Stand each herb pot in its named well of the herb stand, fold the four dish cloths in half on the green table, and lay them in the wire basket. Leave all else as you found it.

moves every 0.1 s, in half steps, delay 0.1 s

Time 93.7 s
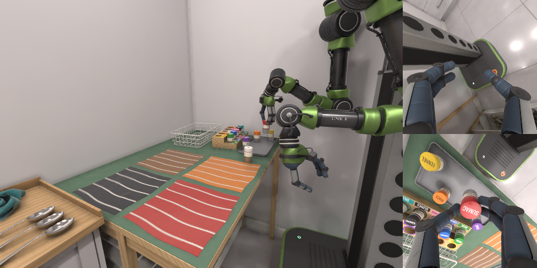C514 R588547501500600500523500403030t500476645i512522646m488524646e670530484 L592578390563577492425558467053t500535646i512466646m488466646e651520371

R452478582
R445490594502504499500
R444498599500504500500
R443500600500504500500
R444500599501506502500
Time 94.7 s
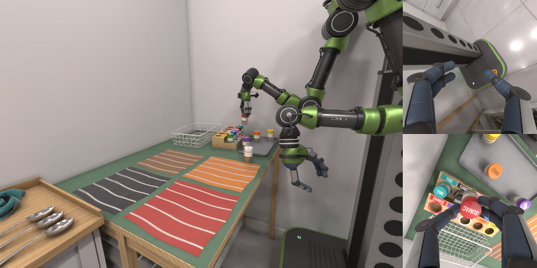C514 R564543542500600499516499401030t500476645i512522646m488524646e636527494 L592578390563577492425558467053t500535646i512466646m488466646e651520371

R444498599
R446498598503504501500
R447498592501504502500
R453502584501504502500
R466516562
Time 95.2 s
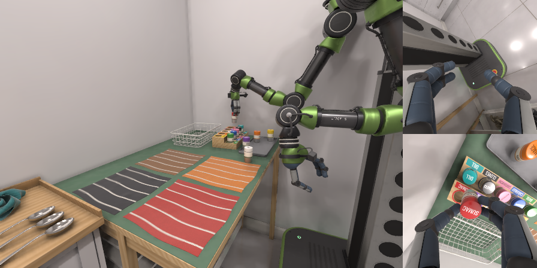C514 R553543561500600500513500401030t500476645i512522646m488524646e625522503 L592578390563577492425558467053t500535646i512466646m488466646e651520371

R478532540
R490536518
R497530507
R500518500
hold
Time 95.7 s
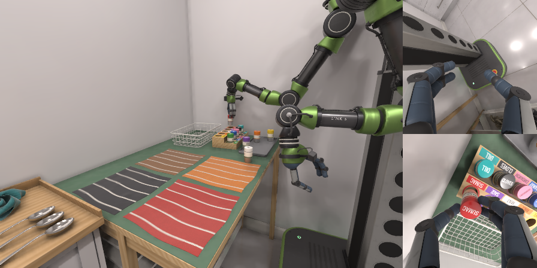C514 R549550568500600500512500401030t500476645i512522646m488524646e621520507 L592578390563577492425558467053t500535646i512466646m488466646e651520371

hold
hold
R503504498
R503512498
R505520497
R503524498
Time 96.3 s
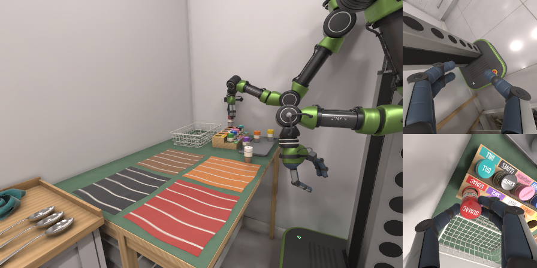C514 R549551568500600500513500401030t500476645i512522646m488524646e622520507 L592578390563577492425558467053t500535646i512466646m488466646e651520371

R503526498
R502526499
R502526499
R502522499
hold
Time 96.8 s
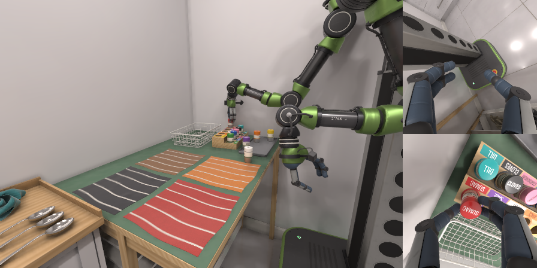C514 R549556567500600500513500401030t500476645i512522646m488524646e623521506 L592578390563577492425558467053t500535646i512466646m488466646e651520371

hold
hold
Ri500492498m500491498
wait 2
Rt500505499i500496499m500495499
R502500499t500499500i500501500m500499500
Rt500498500i500502500m500501500
Rt500497500i500503500m500503500
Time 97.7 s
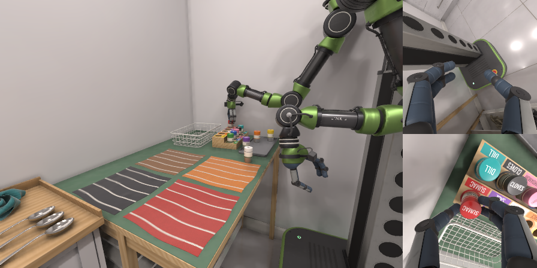C514 R549558567500600500513500401032t500475645i512523646m488524647e624521506 L592578390563577492425558467053t500535646i512466646m488466646e651520371

Rt500497500i500504500m500504500
Rt500495500i500506500m500505500
hold
hold
hold
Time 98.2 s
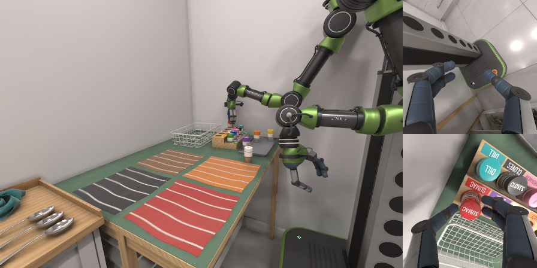C514 R549559567500600500512500401044t500469645i512530647m488530647e624521506 L592578390563577492425558467053t500535646i512466646m488466646e651520371

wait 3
R502488499t500497500i500503500m500503500
R501478497
R501458494
R502446485
R506450456500498500500
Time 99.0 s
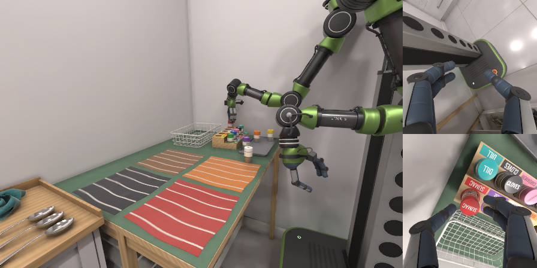C514 R549554567500600500512500401050t500466645i512533646m488532647e623521506 L592578390563577492425558467053t500535646i512466646m488466646e651520371

R510466425500494500500
R514486394499490498500
R515496382499488498500
R515502374499488498500
R515504374500488500500
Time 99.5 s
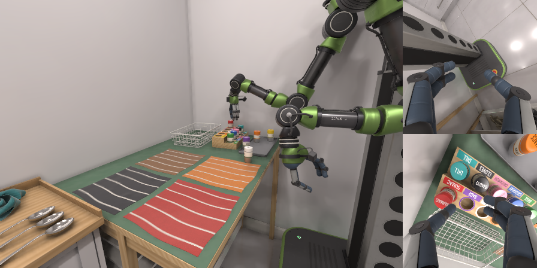C514 R551549549500600500518500402050t500466645i512533646m488533647e627524500 L592578390563577492425558467053t500535646i512466646m488466646e651520371

R516504372500488500500
R517504373498490501500
R517502373498490501500
R517504373497488499500
R515502374499488498500
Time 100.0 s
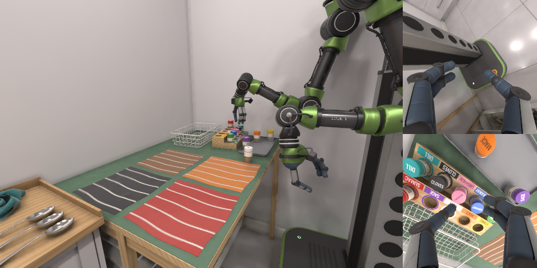C514 R554550523499600501526501403050t500466645i512533646m488533647e636528490 L592578390563577492425558467053t500535646i512466646m488466646e651520371

R515504374499488498500
R515508374500488500500
R515516382498488501500
R513532404498490501500
R511544434
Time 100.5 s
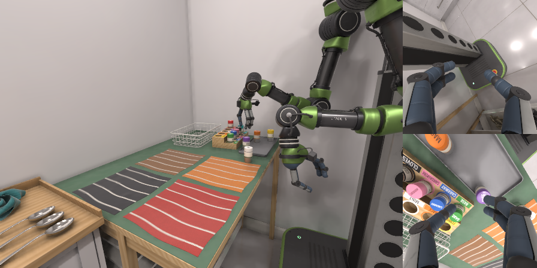C514 R557552497500600501534501406050t500466645i512533646m488533647e642529484 L592578390563577492425558467053t500535646i512466646m488466646e651520371

R506546465
R503538486
R501522497
hold
hold
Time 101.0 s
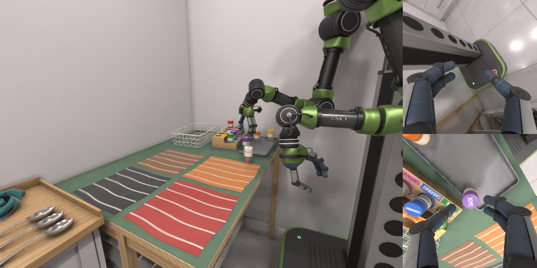C514 R558560490500600500536500407050t500466645i512533646m488533647e646530483 L592578390563577492425558467053t500535646i512466646m488466646e651520371

hold
R503506501
R503516501
R503528501
R504536502
R504536502
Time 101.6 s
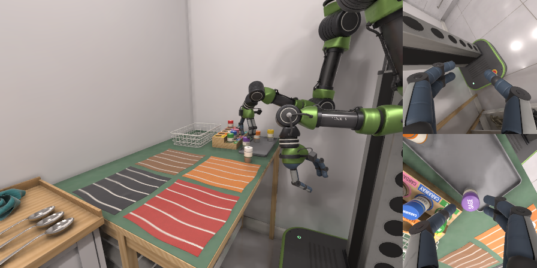C514 R558563490500600500536500407050t500466645i512533646m488533647e647530483 L592578390563577492425558467053t500535646i512466646m488466646e651520371

R503530501
R502518499500500500500
hold
hold
hold
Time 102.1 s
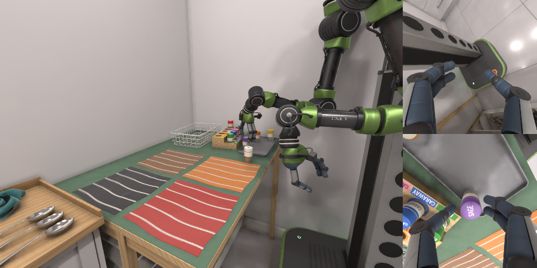C514 R558568491500600500536500407050t500466645i512533646m488533647e649530483 L592578390563577492425558467053t500535646i512466646m488466646e651520371

R503498501t500504500i500496500m500496500
Ri500495500m500495500
Rt500505500m500495500
Rt500505500i500495500m500495500
Rt500505500i500495500m500495500
Rt500504500i500495500m500495500
Rt500504500i500495500m500495500
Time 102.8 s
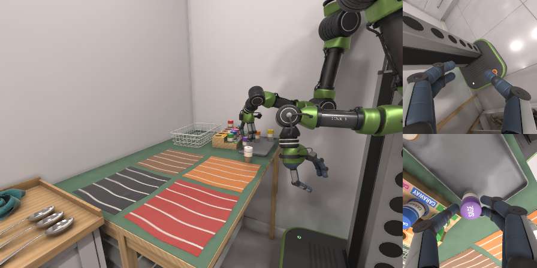C514 R558568491500600500536500407037t500472645i512526646m488526647e649530483 L592578390563577492425558467053t500535646i512466646m488466646e651520371

Rt500499500i500495500m500499500
Rt500499500i500495500
Rt500501500i500500499m500498499
Rt500506499i500499499m500495499
Rt500510498i500497499m500493499
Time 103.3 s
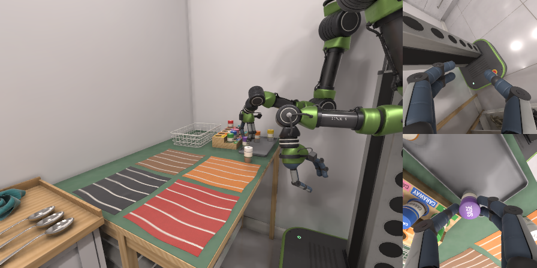C514 R558568491500600500536500407033t500473645i512521647m488524647e649530483 L592578390563577492425558467053t500535646i512466646m488466646e651520371

Ri500495499
Ri500494499m500493498
Rm500492498
hold
Rt500508498m500492498
Ri500494498
Rm500491497
R502494499t500509497i500493498
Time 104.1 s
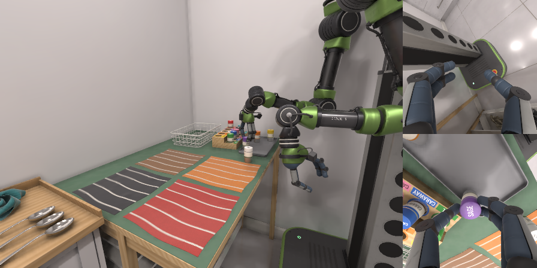C514 R558568491500600500536500407030t500475645i512521646m488524647e649530483 L592578390563577492425558467053t500535646i512466646m488466646e651520371

R502486499
R500466500
R500444500
R500426500
R503414501t500510497m500490497
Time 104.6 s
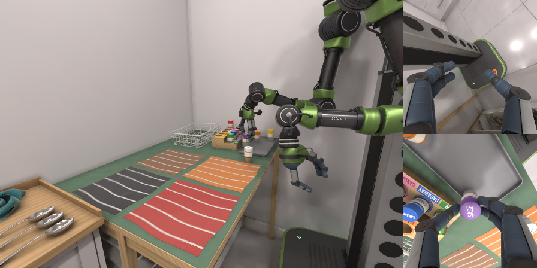C514 R558562491500600500536500407030t500475645i512521646m488523647e648530483 L592578390563577492425558467053t500535646i512466646m488466646e651520371

R502410503i500493498
R500410512
R494426535
R486452568500502500500
R478476597
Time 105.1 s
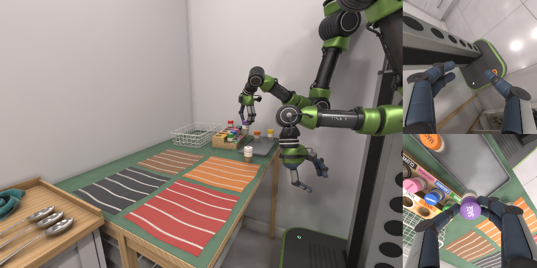C514 R558544494500600500536500407030t500475645i512521646m488523647e641529483 L592578390563577492425558467053t500535646i512466646m488466646e651520371

R474492613500504500500
R473498619
R473500619500504500500
R473498619
R473498619503504501500
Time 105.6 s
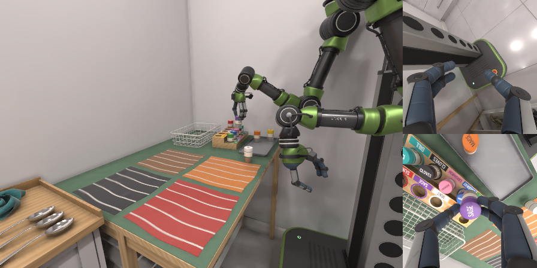C514 R552543517500600499534499406030t500475645i512521646m488523647e634527488 L592578390563577492425558467053t500535646i512466646m488466646e651520371

R473498619
R475498618
R474498616501502502500
R475498610
R479508594500502500500
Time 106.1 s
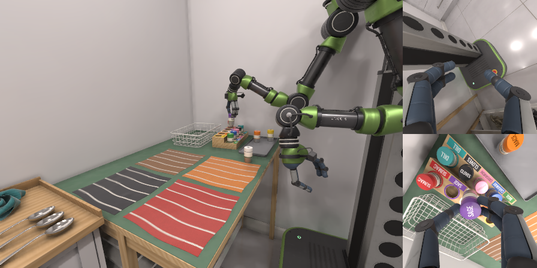C514 R546543542500600500532499405030t500475645i512521646m488523647e625524497 L592578390563577492425558467053t500535646i512466646m488466646e651520371

R486524568
R494534539
R499534517501502502500
R500524504
R502514499
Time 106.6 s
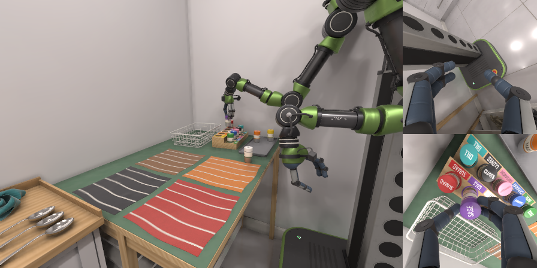C514 R543549554500600499531499405030t500475645i512521646m488523647e621521502 L592578390563577492425558467053t500535646i512466646m488466646e651520371

hold
hold
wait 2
R500504500
R500512500
R500520500
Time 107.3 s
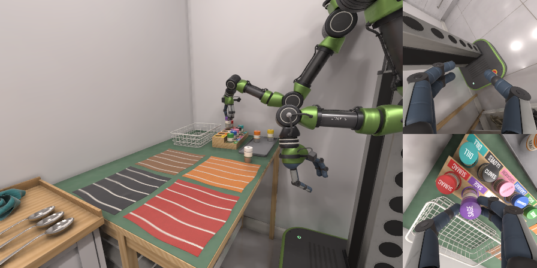C514 R543550554500600500531500405030t500475645i512521646m488523647e622521502 L592578390563577492425558467053t500535646i512466646m488466646e651520371

R500526500
R500526500
R502526499
R502524499
R502522499
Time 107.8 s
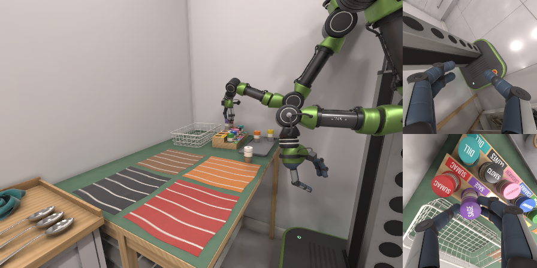C514 R542555554500600499531499405030t500475645i512521646m488523647e623522502 L592578390563577492425558467053t500535646i512466646m488466646e651520371

hold
R502506499
hold
hold
hold
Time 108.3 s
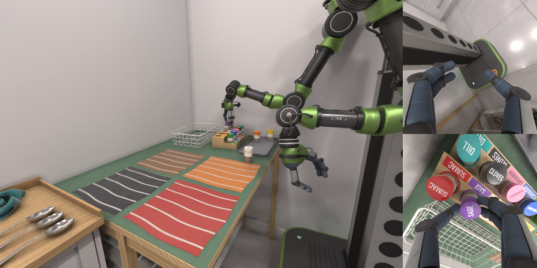C514 R543558554500600500531500405030t500475645i512521646m488523647e624522501 L592578390563577492425558467053t500535646i512466646m488466646e651520371

Rt500507498i500494498m500492498
Rt500503499i500498499m500497499
Rt500499500i500501500m500501500
Rt500498500i500502500m500502500
Rt500497500i500504500m500503500
Rt500496500i500505500m500504500
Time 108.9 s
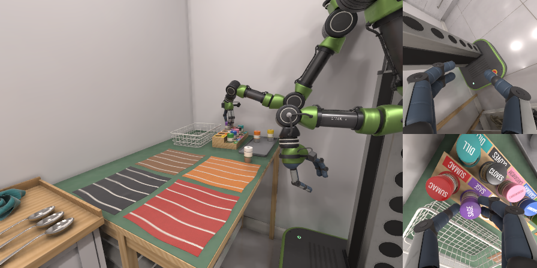C514 R543558554500600500531500405034t500473645i512523646m488525647e624522501 L592578390563577492425558467053t500535646i512466646m488466646e651520371

Rt500495500i500507500m500505500
Rt500497500
hold
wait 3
R502490499t500497500i500503500m500503499
R502478499
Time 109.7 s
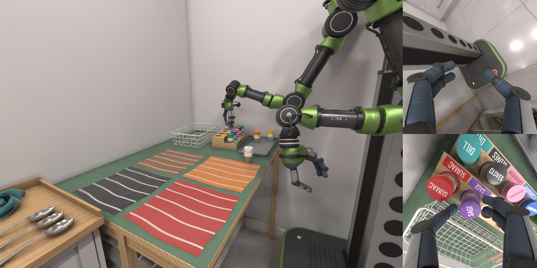C514 R543558554500600500531500405044t500469645i512530646m488530647e624522501 L592578390563577492425558467053t500535646i512466646m488466646e651520371

R501456494m500502500
R503444482500498500500
R506450449500494500500
R509470416500492500500
R512488388502488499500
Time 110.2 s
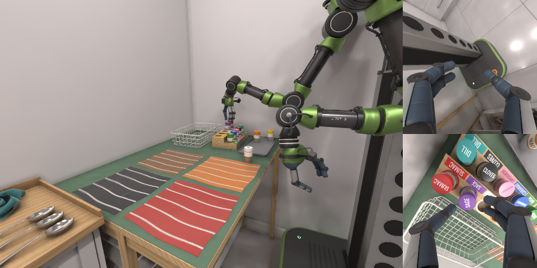C514 R543550550500600500532500405050t500466645i512533646m488533647e624523499 L592578390563577492425558467053t500535646i512466646m488466646e651520371

R511496375500488500500
R512500369500486500500
R512502369500486500500
R512504369499486498500
R512502369499486498500
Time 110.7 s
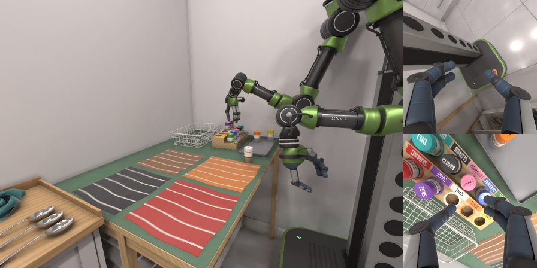C514 R545549526500600501540501408050t500466645i512533646m488533647e630526491 L592578390563577492425558467053t500535646i512466646m488466646e651520371

R512502369497486499500
R512502369498486501500
R514502368498488501500
R514502368500488500500
R512502369499486498500
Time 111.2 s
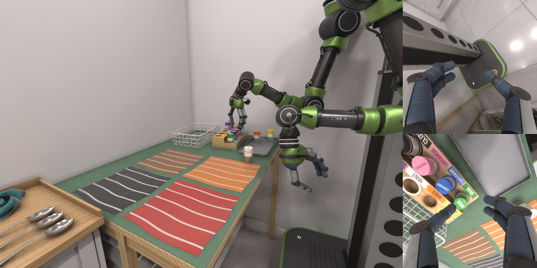C514 R547550499500600501549501413050t500466645i512533646m488533647e635528484 L592578390563577492425558467053t500535646i512466646m488466646e651520371

R512504369499486498500
R511502368497486499500
R512504369498486501500
R512508369498486501500
R512516377498486501500
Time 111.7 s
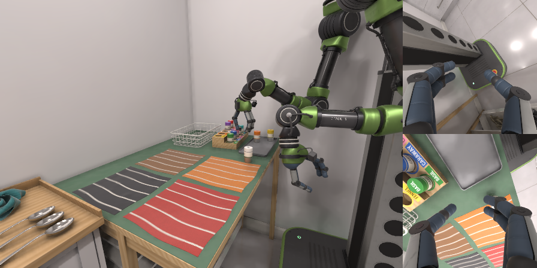C514 R549551471500600501557500418050t500466645i512533646m488533647e636528478 L592578390563577492425558467053t500535646i512466646m488466646e651520371

R509534402
R506550435497494499500
R506552468
R504540488
R503522498
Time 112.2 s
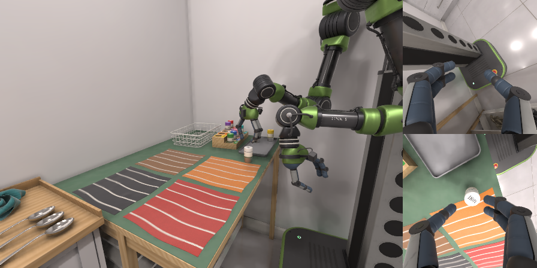C514 R551558452500600500563500422050t500466645i512533646m488533647e636527473 L592578390563577492425558467053t500535646i512466646m488466646e651520371

hold
hold
hold
R501508502
R503516501
R503530501
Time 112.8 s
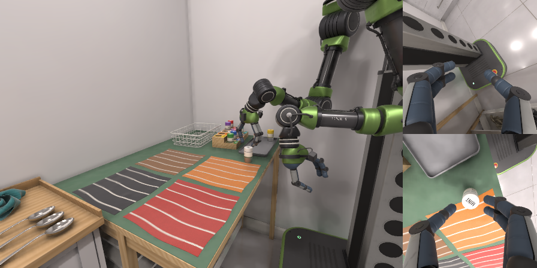C514 R551561451500600500563500422050t500466645i512533646m488533647e637528474 L592578390563577492425558467053t500535646i512466646m488466646e651520371

R503536501
R503536501
R503528501
R503518501
hold
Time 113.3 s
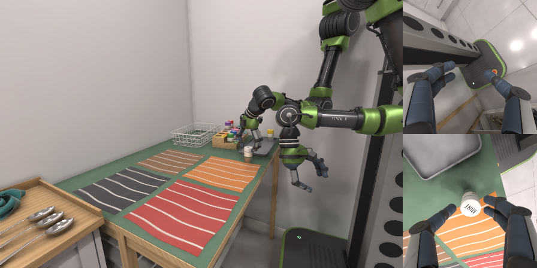C514 R551568451500600500563500422050t500466645i512533646m488533647e639528474 L592578390563577492425558467053t500535646i512466646m488466646e651520371

hold
hold
Rt500504500i500496500m500496500
Rm500495500
Rt500504500i500496500m500495500
Rt500504500i500496500m500495500
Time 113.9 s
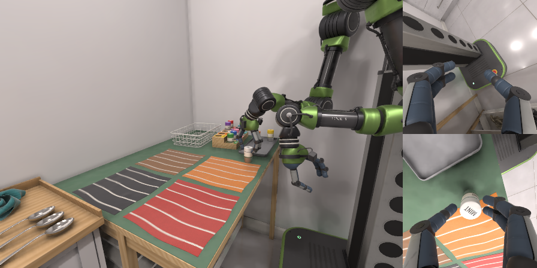C514 R551569451500600500563500422045t500468645i512531646m488530647e639528475 L592578390563577492425558467053t500535646i512466646m488466646e651520371

Rt500504500i500496500m500495500
Rt500504500i500496500m500495500
Rt500504500i500496500m500495500
Rt500504500i500496500m500495500
Rt500499500i500496500m500500499
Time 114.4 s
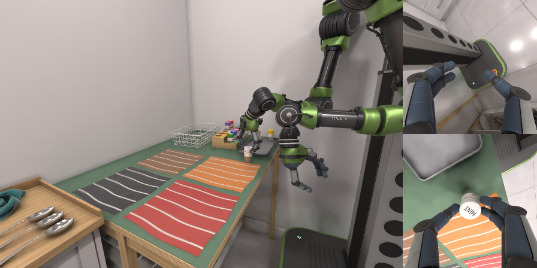C514 R551569451500600500563500422033t500474645i512525646m488524647e639528475 L592578390563577492425558467053t500535646i512466646m488466646e651520371

Ri500496500m500500499
Ri500496500
Rt500505499i500499500m500496500
Rt500509498i500498499m500494499
Rt500507499i500500499m500496500
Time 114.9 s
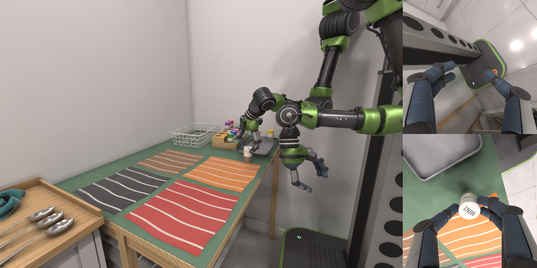C514 R551569451500600500563500422032t500473645i512522647m488523646e639528475 L592578390563577492425558467053t500535646i512466646m488466646e651520371

Rt500506499i500497499m500495499
Rt500506499i500496499m500494499
Rt500507498i500495499m500493498
Ri500495499m500492498
Rt500508498i500495499
Rm500492498
Ri500494499
R503494501m500491498
R503486501t500508498
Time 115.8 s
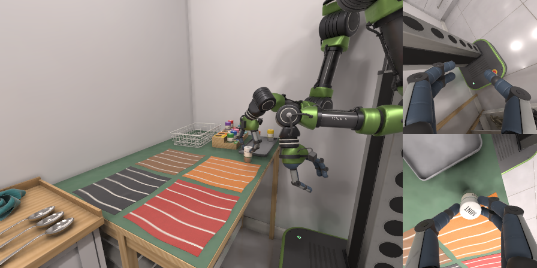C514 R551569451500600500563500422030t500475645i512522646m488523647e639528475 L592578390563577492425558467053t500535646i512466646m488466646e651520371

R503468501i500494498
R500448500t500509498m500491497
R500428500
R501418502
R502412503t500510497
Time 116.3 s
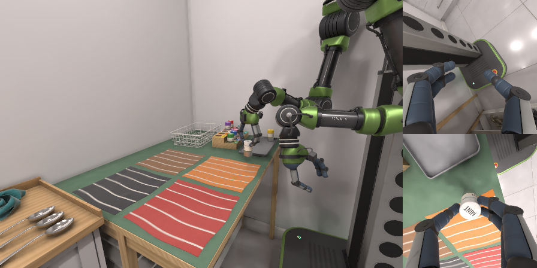C514 R551560451500600500563500422030t500475645i512521646m488523646e638528474 L592578390563577492425558467053t500535646i512466646m488466646e651520371

R503412505i500494498m500490497
R498422523500502500500
R493444552502506499500
R488466583502510499500
R485484604500512500500
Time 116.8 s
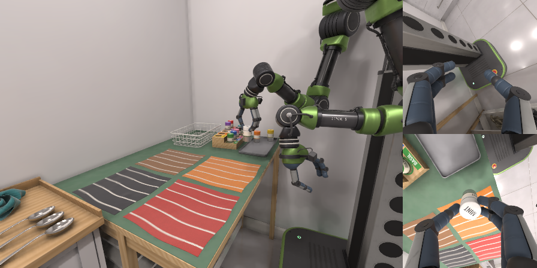C514 R550545456500600500561500421030t500475645i512521646m488523646e633526473 L592578390563577492425558467053t500535646i512466646m488466646e651520371

R484494614500514500500
R484498617500514500500
R481498616501514502500
R483498615501514502500
R483500615501514502500
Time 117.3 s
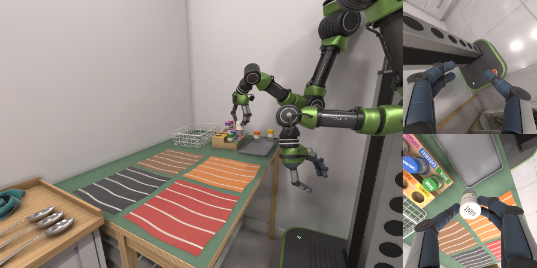C514 R546543480500600499553499415030t500475645i512521646m488523646e632527479 L592578390563577492425558467053t500535646i512466646m488466646e651520371

R484498617503514501500
R484498617502514499500
R484498617502514499500
R484500617500514500500
R483498615501514502500
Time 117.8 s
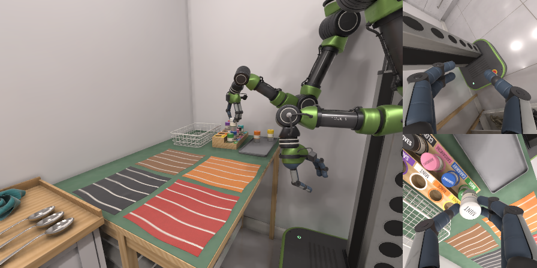C514 R542543505501600500544499410030t500475645i512521646m488523646e628525485 L592578390563577492425558467053t500535646i512466646m488466646e651520371

R483498615501514502500
R483498615501514502500
R484500614503512501500
R484500609501512502500
R488508590501510502500
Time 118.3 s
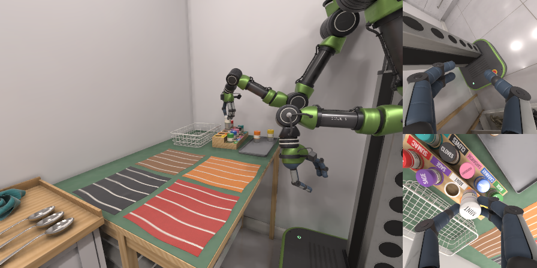C514 R538544531500600500535499406030t500475645i512521646m488523646e620522495 L592578390563577492425558467053t500535646i512466646m488466646e651520371

R491520565501508502500
R496532538
R499532517
R502524506
R502512499
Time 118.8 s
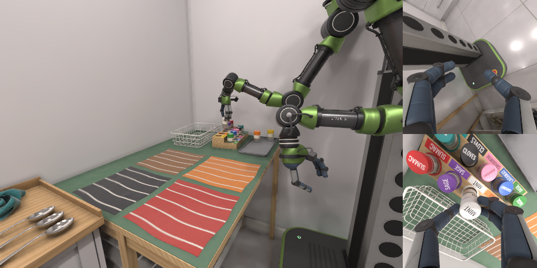C514 R536549540500600500531500405030t500475645i512521646m488523646e619521498 L592578390563577492425558467053t500535646i512466646m488466646e651520371

hold
hold
hold
R502506499
R502512499
R502520499
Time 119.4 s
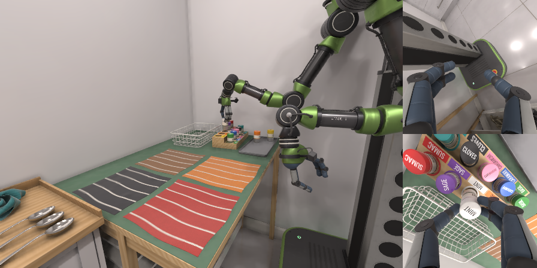C514 R536550540500600500531500405030t500475645i512521646m488523646e620521497 L592578390563577492425558467053t500535646i512466646m488466646e651520371

R502524499
R502528499
R502528499
R502526499
R502520499
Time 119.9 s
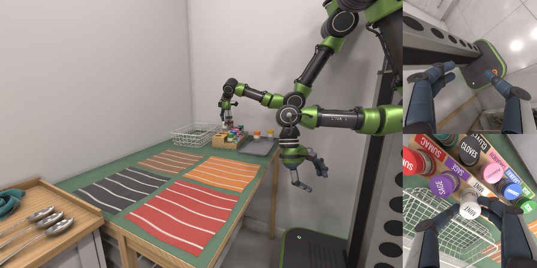C514 R536556540500600500531500405030t500475645i512521646m488523646e621522497 L592578390563577492425558467053t500535646i512466646m488466646e651520371

R502514499
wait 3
Rt500507498i500495499m500492498
Rt500502499i500498499m500497499
Rt500499500i500501500m500501500
Rt500498500i500502500m500502500
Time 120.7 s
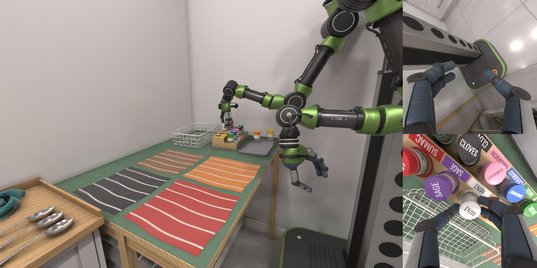C514 R536559540500600500531500405032t500474645i512522646m488523647e622522497 L592578390563577492425558467053t500535646i512466646m488466646e651520371

Rt500497500i500504500m500504500
Rt500496500i500505500m500504500
Rt500495500i500507500m500506500
Rt500497500m500504500
hold
hold
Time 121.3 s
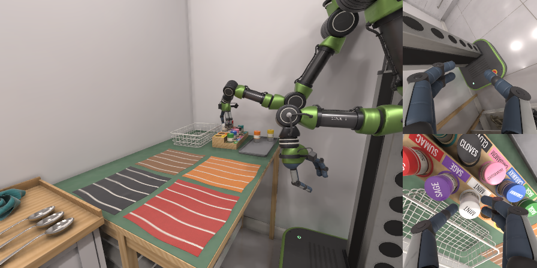C514 R536558540500600500531500405044t500469645i512529646m488530647e622522497 L592578390563577492425558467053t500535646i512466646m488466646e651520371

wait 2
R501490502t500498500i500503500m500503500
R503480501
R504462500
R510450496
R532452487
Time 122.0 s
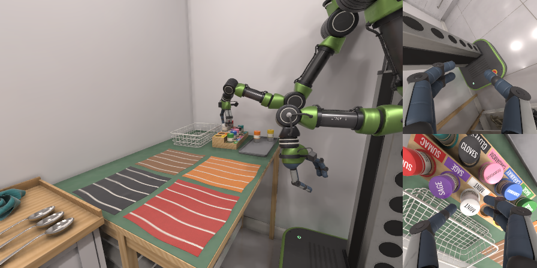C514 R536555540500600500531500405049t500467645i512533646m488533647e621522497 L592578390563577492425558467053t500535646i512466646m488466646e651520371

R558464475
R585484466
R600494460
R610502457
R613504457
